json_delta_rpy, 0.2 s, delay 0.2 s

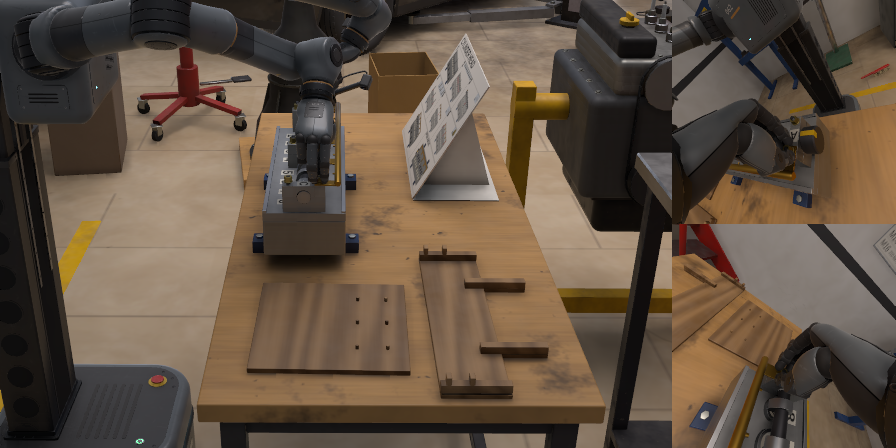R 582 -267 186, 0 -7 -100, -13 -99 7, 3, tips 16 38 122, 24 56 123, 6 59 125, -14 43 56. L 579 147 188, -6 -5 -100, 84 53 -8, 5, tips 18 -35 123, 24 -58 125, 6 -55 124, -14 -43 56. Base. Camera 617 -1826 865, 0 89 -45, 100 1 0

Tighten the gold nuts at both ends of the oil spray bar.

{"right": {"position": {"x": -0.3, "y": -0.1, "z": 0.1}, "grip": 0.00, "thumb": {"thumb_x": -0.7, "thumb_y": -3.6, "thumb_z": 1.7}, "index": {"index_x": 0.0, "index_y": 1.5, "index_z": 0.2}, "middle": {"middle_x": 0.0, "middle_y": 1.5, "middle_z": 0.6}}, "left": {"position": {"x": 0.1, "y": -0.6, "z": -0.1}, "grip": 0.00, "thumb": {"thumb_x": -0.9, "thumb_y": 3.9, "thumb_z": 1.5}, "index": {"index_x": 0.0, "index_y": -2.4, "index_z": 0.5}, "middle": {"middle_x": 0.0, "middle_y": -1.5, "middle_z": 0.6}}}
